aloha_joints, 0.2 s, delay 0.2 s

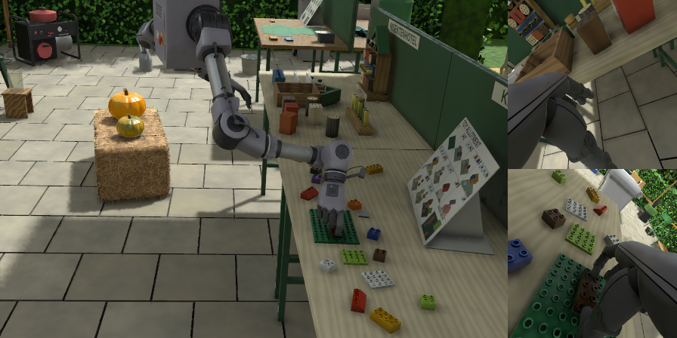R joints -7 45 81 11 -92 114, 296 -675 17, -2 -1 -100, -45 -89 2, 30, tips 15 16 110, 24 77 110, 5 44 63, -12 42 57, -28 40 51. L joints -39 59 111 24 -30 37, 344 483 25, 0 0 -100, -100 0 0, 96, tips 15 12 123, 26 -105 124, 5 -106 125, -16 -106 122, -40 -102 103. Torso joints 490. Base. Camera -388 -1923 819, 30 86 -40, 95 -31 4
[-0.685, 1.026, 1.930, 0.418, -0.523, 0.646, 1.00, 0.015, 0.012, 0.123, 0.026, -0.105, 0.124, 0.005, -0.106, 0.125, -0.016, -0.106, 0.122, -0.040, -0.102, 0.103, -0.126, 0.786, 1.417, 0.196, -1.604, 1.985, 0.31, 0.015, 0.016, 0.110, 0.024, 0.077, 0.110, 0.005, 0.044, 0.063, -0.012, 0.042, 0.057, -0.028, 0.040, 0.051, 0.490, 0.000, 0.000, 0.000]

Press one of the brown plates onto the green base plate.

[-0.687, 1.031, 1.930, 0.417, -0.521, 0.650, 1.00, 0.015, 0.012, 0.123, 0.026, -0.105, 0.124, 0.005, -0.106, 0.125, -0.016, -0.106, 0.122, -0.040, -0.102, 0.103, -0.120, 0.769, 1.401, 0.179, -1.593, 1.981, 0.15, 0.018, 0.034, 0.105, 0.022, 0.060, 0.104, 0.005, 0.044, 0.064, -0.012, 0.043, 0.056, -0.027, 0.040, 0.051, 0.490, 0.000, 0.000, 0.000]
